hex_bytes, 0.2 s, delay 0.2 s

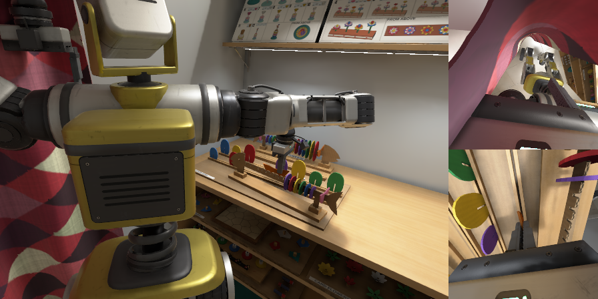R 243 438 862, 0 100 0, -56 0 -83, 4. L -394 87 555, 0 100 0, 98 0 22, 110. Base. Camera 520, 1 38 92, 100 -3 0

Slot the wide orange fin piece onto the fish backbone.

6427F06DC8048003BAFFF800800800800800800000800800800
